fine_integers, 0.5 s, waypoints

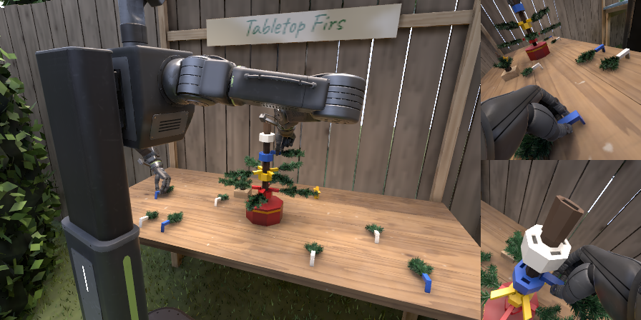R 472 -214 286, -1 21 -98, 97 25 4, 7, tips 12 27 104, 20 46 105, 4 47 105, -8 36 47, -18 35 43. L 338 342 28, -37 -10 -92, -25 97 0, 7, tips 13 -27 105, 21 -47 106, 5 -48 106, -9 -34 54, -18 -33 49. Base. Camera -393 -654 541, 78 55 -29, 58 -81 0
47196,-21363,28582,-18314,-23677,-2441,701,1166,2659,10439,2018,4584,10480,441,4657,10464,-840,3584,4733,-1809,3475,4311,33814,34180,2814,3518,-27315,711,742,1280,-2742,10513,2083,-4681,10639,526,-4807,10558,-857,-3392,5438,-1798,-3316,4899,0,0,0

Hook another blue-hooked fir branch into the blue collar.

47196,-21357,28531,-18313,-23688,-2432,1152,1170,2345,10453,2065,4871,10485,448,4928,10487,-859,3526,4697,-1779,3474,4308,34127,34267,5482,3514,-27316,711,0,1389,-4531,9840,1808,-3711,10273,426,-4107,10158,-854,-3387,5097,-1703,-3317,4627,14,46,-6
